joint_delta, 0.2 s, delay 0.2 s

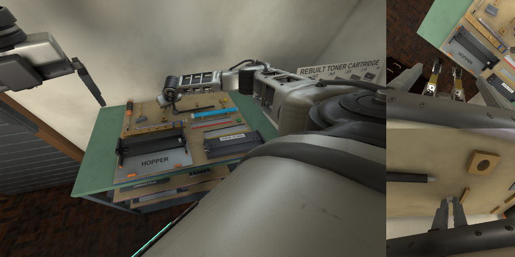R joints 67 41 -87 76 -128 53 50, 607 -260 29, 50 -3 -87, 5 100 -1, 11. L joints 106 21 -82 96 -74 101 -102, 402 38 317, 0 0 -100, 0 -100 0, 110. Torso joints 470. Base. Head -38 51. Camera 100 -46 497, 50 -38 -78, -61 -79 0

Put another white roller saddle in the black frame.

R538522509571553546433489 B500500500
